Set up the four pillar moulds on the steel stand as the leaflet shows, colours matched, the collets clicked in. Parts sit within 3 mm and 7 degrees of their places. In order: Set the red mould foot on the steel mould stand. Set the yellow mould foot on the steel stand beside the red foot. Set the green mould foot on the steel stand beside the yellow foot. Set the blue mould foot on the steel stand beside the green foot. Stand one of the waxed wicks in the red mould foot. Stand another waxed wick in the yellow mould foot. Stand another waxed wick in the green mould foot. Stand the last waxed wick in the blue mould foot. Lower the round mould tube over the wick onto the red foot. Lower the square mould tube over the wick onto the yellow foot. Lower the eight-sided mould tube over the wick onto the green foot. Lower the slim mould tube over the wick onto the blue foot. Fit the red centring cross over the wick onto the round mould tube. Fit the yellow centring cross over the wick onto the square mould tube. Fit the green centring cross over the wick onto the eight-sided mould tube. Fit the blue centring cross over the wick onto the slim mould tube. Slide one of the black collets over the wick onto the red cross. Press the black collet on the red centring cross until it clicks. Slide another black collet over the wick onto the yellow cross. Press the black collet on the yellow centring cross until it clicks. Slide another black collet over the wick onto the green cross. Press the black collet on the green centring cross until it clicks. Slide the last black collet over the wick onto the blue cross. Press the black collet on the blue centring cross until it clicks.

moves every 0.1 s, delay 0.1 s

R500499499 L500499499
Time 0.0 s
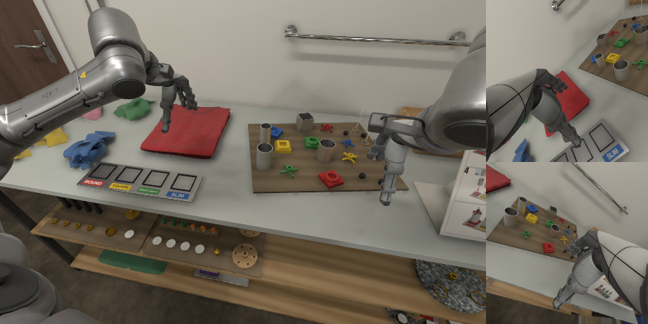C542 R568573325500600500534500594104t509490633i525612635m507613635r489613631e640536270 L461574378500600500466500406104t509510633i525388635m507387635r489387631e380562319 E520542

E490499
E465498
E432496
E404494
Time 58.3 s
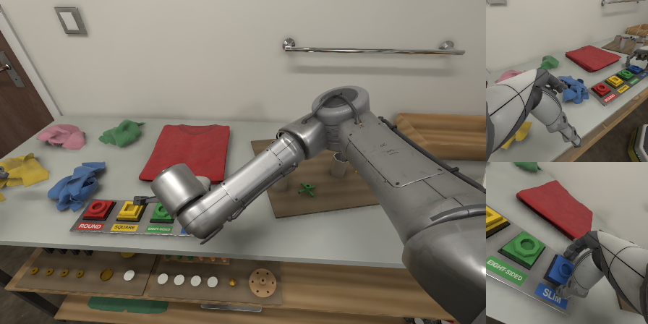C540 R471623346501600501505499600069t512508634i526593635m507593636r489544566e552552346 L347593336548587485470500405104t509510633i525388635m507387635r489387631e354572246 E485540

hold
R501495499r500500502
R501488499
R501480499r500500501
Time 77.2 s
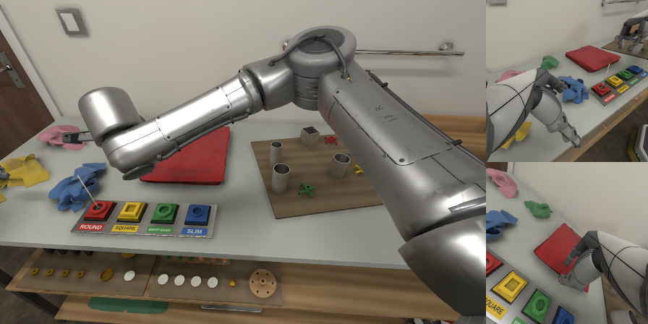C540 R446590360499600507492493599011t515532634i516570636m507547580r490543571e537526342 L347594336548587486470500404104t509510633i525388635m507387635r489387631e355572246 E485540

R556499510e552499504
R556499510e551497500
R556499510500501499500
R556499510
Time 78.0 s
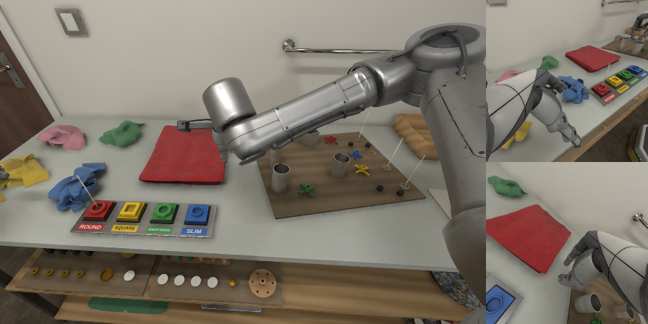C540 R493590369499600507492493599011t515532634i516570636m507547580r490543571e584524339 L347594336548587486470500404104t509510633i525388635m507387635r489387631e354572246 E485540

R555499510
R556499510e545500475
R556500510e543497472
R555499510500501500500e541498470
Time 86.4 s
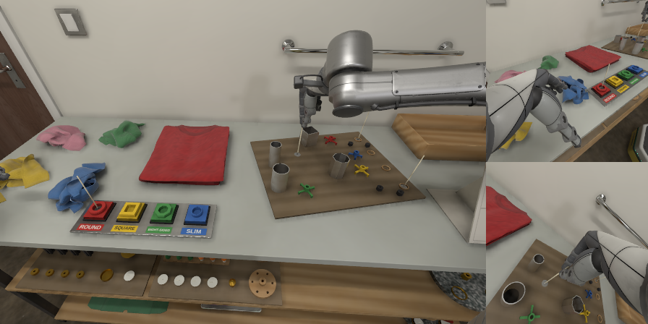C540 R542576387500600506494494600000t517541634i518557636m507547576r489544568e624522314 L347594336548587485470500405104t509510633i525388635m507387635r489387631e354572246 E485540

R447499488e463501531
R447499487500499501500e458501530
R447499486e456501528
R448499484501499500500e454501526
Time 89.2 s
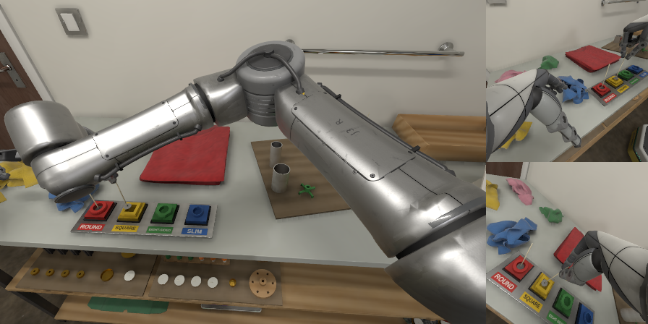C540 R424591348499600506491494599000t517541634i518557636m507547576r489544568e515530335 L347594336548587485470500404104t509510633i525388635m507387635r489387631e355572246 E485540

R503498500
hold
R502499499
hold
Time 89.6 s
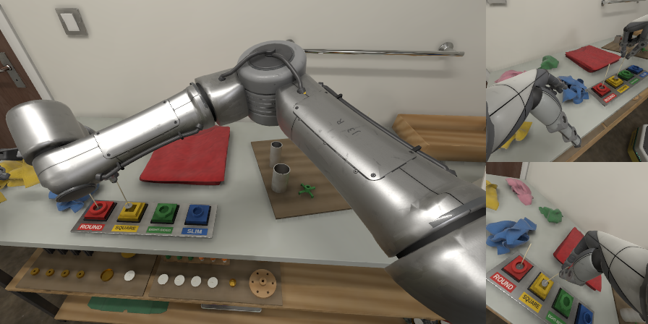C540 R424591348499600506491494599000t517541634i518557636m507547576r489544568e515530335 L347594336548587485470500405104t509510633i525388635m507387635r489387631e355572246 E485540

hold
R502502500
R503506501
R503508501
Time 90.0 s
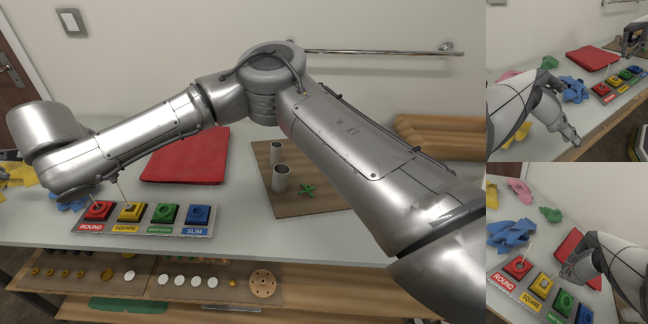C540 R424591348499600506491494599000t517541634i518557636m507547576r489544568e515530335 L347594336548587486470500405104t509510633i525388635m507387635r489387631e355572246 E485540

R502508500
R501507499
R501505499
hold
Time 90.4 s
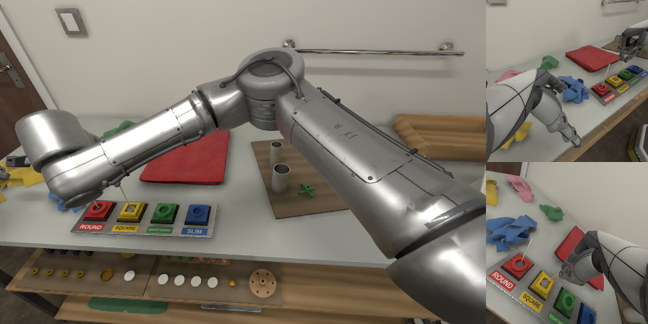C540 R425595348499600506491494599000t517541634i518557636m507547576r489544568e516533336 L347594336548587485470500405104t509510633i525388635m507387635r489387631e355572246 E485540

hold
hold
Rt500501500i500499500
Rt500501500i500499500
Rt500499500i500501500
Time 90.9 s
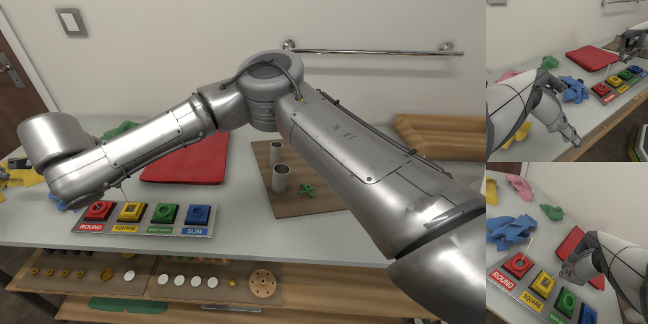C540 R425596348499600506491494599000t517541634i518557636m507547576r489544568e515533336 L347594336548587485470500405104t509510633i525388635m507387635r489387631e355572246 E485540

hold
Rt500498500
Ri500502500
Rt499495500i499505500
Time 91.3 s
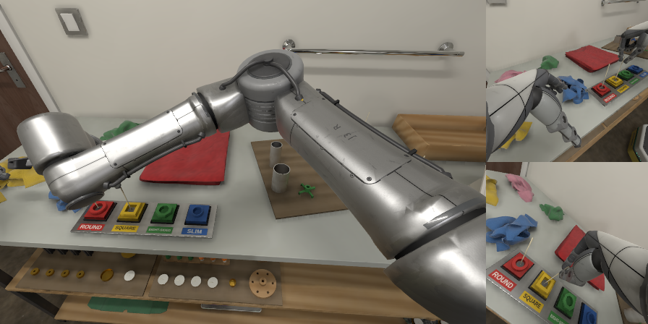C540 R425596348499600506491494599000t517539634i518558636m507547576r489544568e515533336 L347594336548587485470500405104t509510633i525388635m507387635r489387631e355572246 E485540

Rt499492500i499510500m500500502r500499502
Ri499510500r500499503
Rm500500502
Rt500499500m500500502
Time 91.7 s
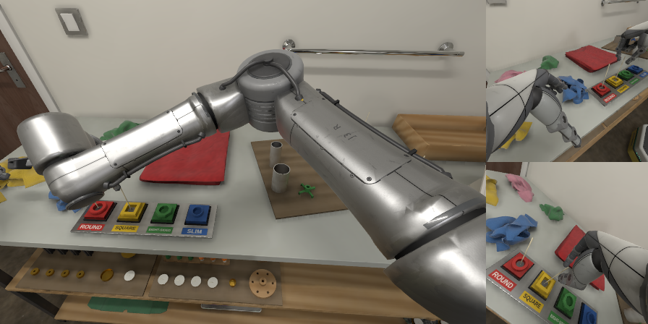C540 R425596348499600506491494599010t515532634i517567636m507547578r489543570e515533336 L347594336548587485470500405104t509510633i525388635m507387635r489387631e355572246 E485540

Rr500500501
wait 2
R502495499
R502488499
R506486501e503491500
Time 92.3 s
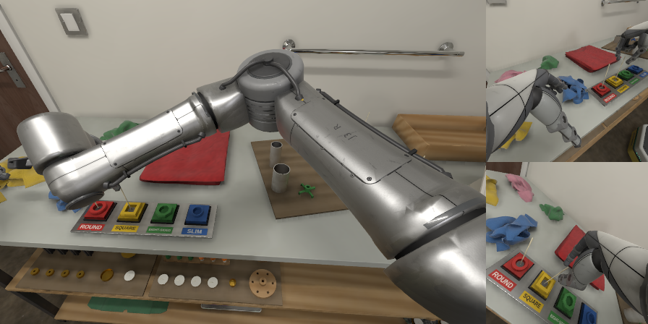C540 R425595348499600506491494599011t515531634i517569636m507547580r489543571e516533336 L347594336548587485470500405104t509510633i525388635m507387635r489387631e355572246 E485540

R514490505e509492503
R526495511e522497509
R540497518e537498514
R549497522500501500500e543497514
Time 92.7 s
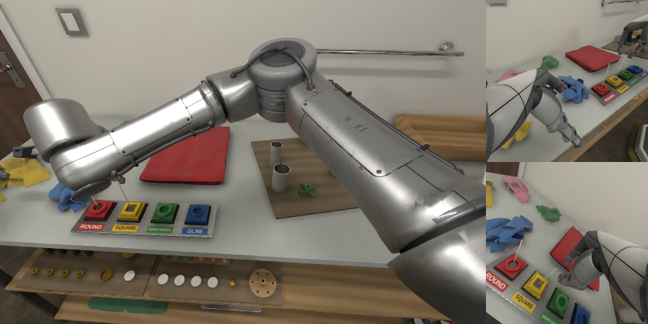C540 R430591351499600507491493599011t515531634i517569636m507547580r489543571e522529338 L347594336548587486470500405104t509510633i525388635m507387635r489387631e355572246 E485540

R552498523e549499513
R552498523500501500500e549500510
R553498523500502499500e549499507
R553498523e549499504
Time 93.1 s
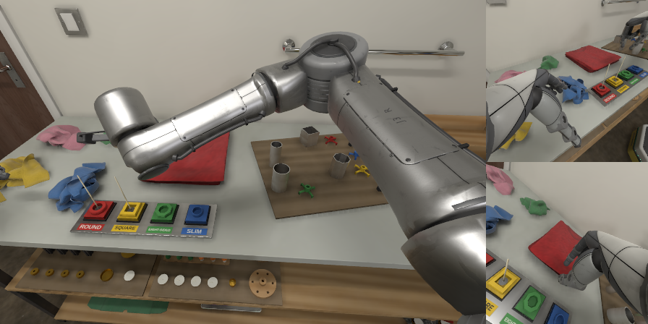C540 R451590361499600507492493599011t515531634i517569636m507547580r489543571e543528343 L347594336548587486470500404104t509510633i525388635m507387635r489387631e355572246 E485540

R553499523499502500500e549499501
R553499524
R553499524500502500500
R553499523
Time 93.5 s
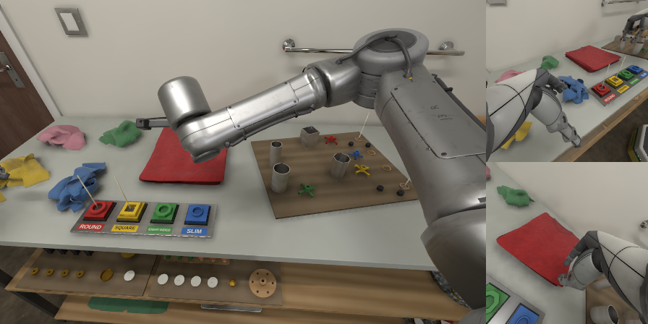C540 R474590371499600506495494600011t515531634i517569636m507547580r489543571e565527344 L347594336548587486470500404104t509510633i525388635m507387635r489387631e354572246 E485540

R552499523500502499500e545500491
R553499524e543497488
R553499523500502500500e542499486
R554499523e541501484
